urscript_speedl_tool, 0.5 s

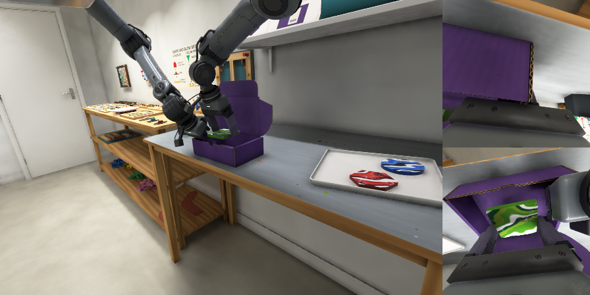R -7 190 776, 25 94 23, -69 0 72, 83. L -68 261 860, 46 77 44, -68 0 73, 14. Base. Camera 1083, -3 31 95, 100 9 0

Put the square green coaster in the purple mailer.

speedl(in_tool([0.031, -0.003, 0.102, 0.01, 0.00, 0.03]), a=5) # right
rq_move(58) # right
speedl(in_tool([0.000, 0.000, 0.000, 0.00, 0.00, 0.00]), a=5) # left
rq_move(225) # left
set_base([0.000, 0.000, 0.000])
